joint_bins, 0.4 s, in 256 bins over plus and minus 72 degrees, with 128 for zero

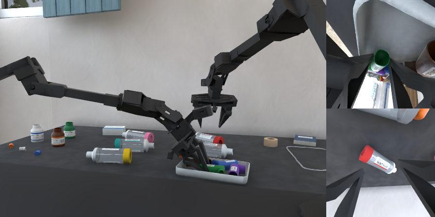R joints 30 35 73 -3 51 10, 566 -190 891, 33 14 -93, -36 93 1, 66. L joints 64 65 36 27 43 -40, 311 -200 819, -2 -67 -74, 100 -2 -1, 29. Camera -369 -242 1060, 97 23 -12, 23 -97 1

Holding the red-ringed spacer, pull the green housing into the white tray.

128 114 150 134 120 194 253 128 120 130 122 135 139 113
